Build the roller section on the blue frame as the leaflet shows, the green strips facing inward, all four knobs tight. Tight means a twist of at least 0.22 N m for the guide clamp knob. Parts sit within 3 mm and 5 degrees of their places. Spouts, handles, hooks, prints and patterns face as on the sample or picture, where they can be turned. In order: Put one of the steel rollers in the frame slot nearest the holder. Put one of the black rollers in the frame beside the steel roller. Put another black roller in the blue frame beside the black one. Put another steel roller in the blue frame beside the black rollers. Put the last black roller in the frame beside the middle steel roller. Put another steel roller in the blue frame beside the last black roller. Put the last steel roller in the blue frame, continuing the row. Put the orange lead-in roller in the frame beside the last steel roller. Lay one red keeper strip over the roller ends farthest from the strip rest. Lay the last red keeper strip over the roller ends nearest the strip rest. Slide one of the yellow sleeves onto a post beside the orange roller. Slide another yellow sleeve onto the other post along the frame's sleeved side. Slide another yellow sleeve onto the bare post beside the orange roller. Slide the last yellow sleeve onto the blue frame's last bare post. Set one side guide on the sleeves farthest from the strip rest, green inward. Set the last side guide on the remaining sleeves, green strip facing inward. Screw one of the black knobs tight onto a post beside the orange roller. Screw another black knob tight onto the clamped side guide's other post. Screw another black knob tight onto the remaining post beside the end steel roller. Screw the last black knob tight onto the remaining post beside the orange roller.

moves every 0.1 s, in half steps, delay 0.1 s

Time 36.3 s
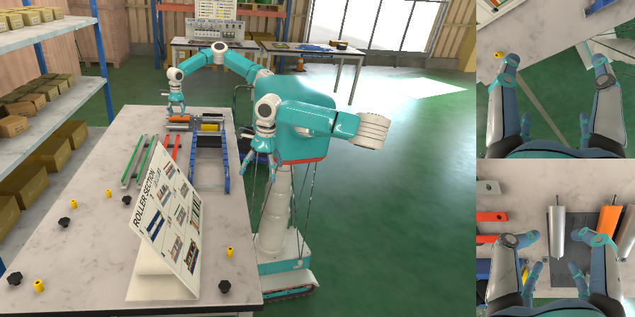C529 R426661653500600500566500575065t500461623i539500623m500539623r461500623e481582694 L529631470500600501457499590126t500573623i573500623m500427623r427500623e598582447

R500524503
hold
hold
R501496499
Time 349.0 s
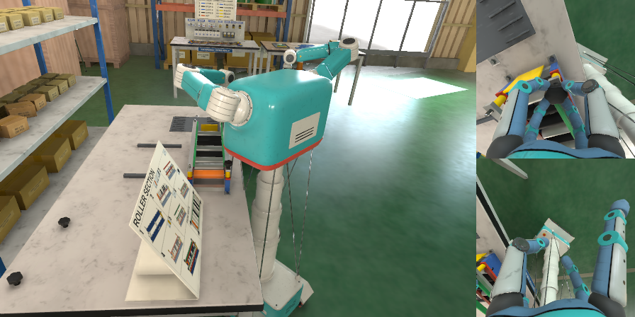C529 R574630664500600500563500423032t500477623i592500612m500523623r406500611e643560649 L491651626500600500594500534027t500521622i520500622m500480622r479500623e454584566

L503494497500612500500
L503494497500610500500
L503494497500604500500
L503494497500566500500
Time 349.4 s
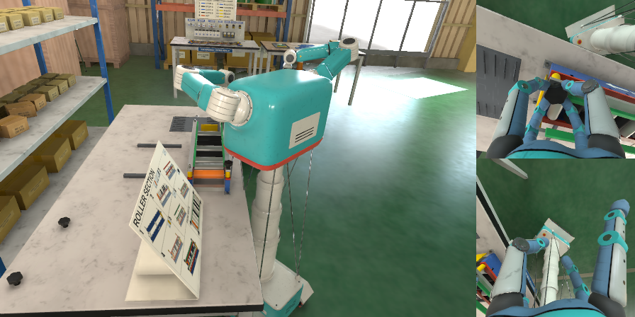C529 R574630664500600500563500423032t500477623i592500612m500523623r406500611e643560649 L491651626500600501590500456027t500521622i520500622m500480622r479500623e454585566

L503494497500526500500
hold
hold
L503494497500536500500
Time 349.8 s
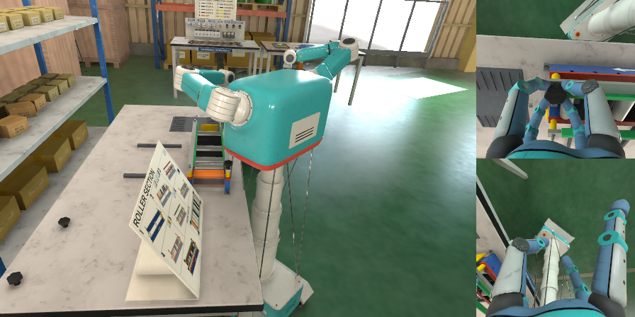C529 R574630664500600500563500423032t500477623i592500612m500523623r406500611e643560649 L492651626500600500579500439027t500521622i520500622m500480622r479500623e454586566

L503494497500570500500
L503494497500584500500
L503494497500580500500
L503494497501552501500
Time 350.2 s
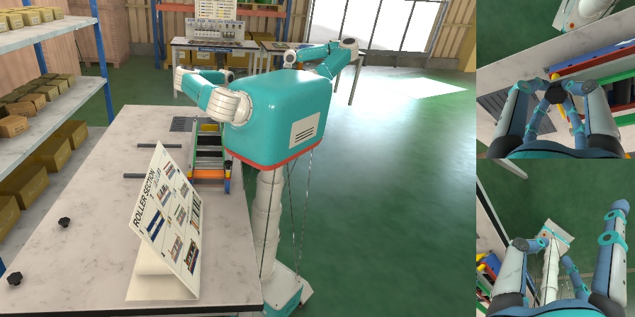C529 R574630664500600500563500423032t500477623i592500612m500523623r406500611e643560649 L492651626500600500543500410027t500521622i520500622m500480622r479500623e454586566

L503494497501522501500
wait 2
Lt500488495i484499492m501517492r517499492
Lt500496499i494500498m500506498r506500498
Lt500501500i501500500m500499500r499500500
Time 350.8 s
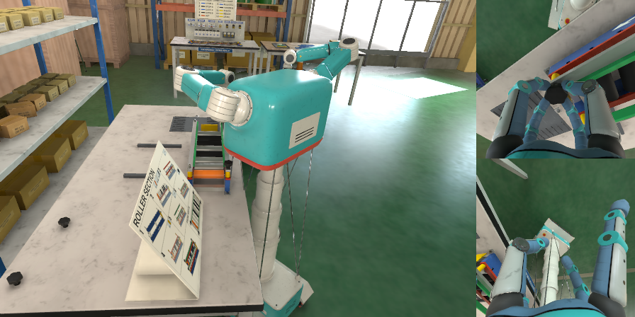C529 R574630664500600500563500423032t500477623i592500612m500523623r406500611e643560649 L492651626500600501529501404028t500521623i520500622m500480623r479500623e454587566

Lt500502500i502500500m500498500r498500500
Lt500503500i503500500m500497500r497500500
Lt500504500i504500500m500497500r497500500
Lt500505500i506500500m500494499r495500499
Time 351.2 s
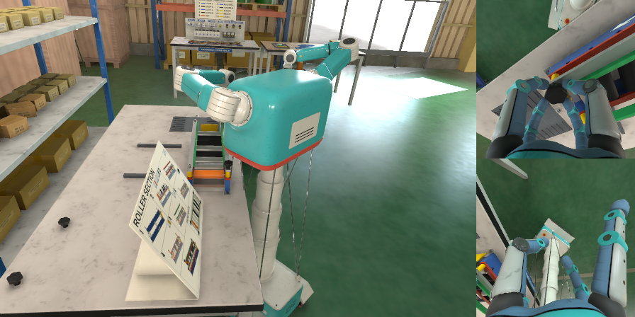C529 R574630664500600500563500423032t500477623i592500612m500523623r406500611e643560649 L492651626500600501528501404034t500524623i523500622m500476623r475500623e454586566

Lt500505500i506500501m500495500r496500500
hold
Lr498500500
hold
Li501500500r499500500
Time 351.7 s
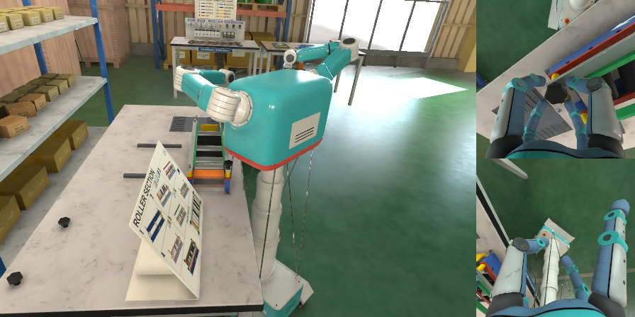C529 R574630664500600500563500423032t500477623i592500612m500523623r406500611e643560649 L492651626500600501528501404045t500529623i529500623m500471623r471500623e454586566

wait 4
L500500497
hold
L500500500
hold
hold
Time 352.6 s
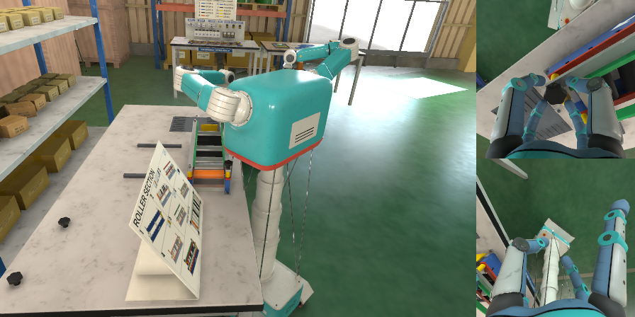C529 R574630664500600500563500423032t500477623i592500612m500523623r406500611e643560649 L492651626500600501528501404045t500529623i530500623m500471623r470500623e454587566

L500468497
L497442492500498500500t500504500i504500500m500495500r496500500
L479438468500486500500
L457454438500474500500m500496500
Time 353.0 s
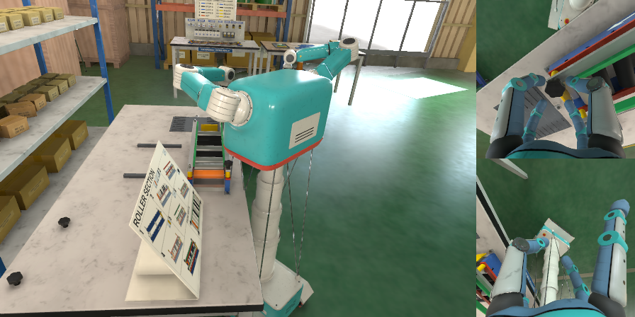C529 R574630664500600500563500423032t500477623i592500612m500523623r406500611e643560649 L491646626500600501528501404046t500530623i530500623m500470623r470500623e453583565

L442474420500468500500
L436490411499464499500
L434496410499462499500
L437496410499462501500
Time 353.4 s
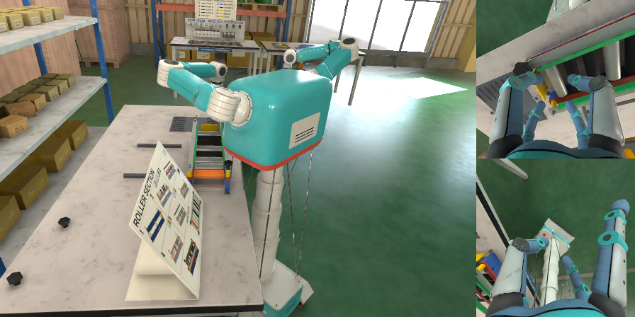C529 R574630664500600500563500423032t500477623i592500612m500523623r406500611e643560649 L480640610500600501549501413053t500533623i533500623m500466623r467500623e438578552

L437498410499464501500
L436498411500464500500
L434496410499462499500e454484398
L436496408499462499500e463484396
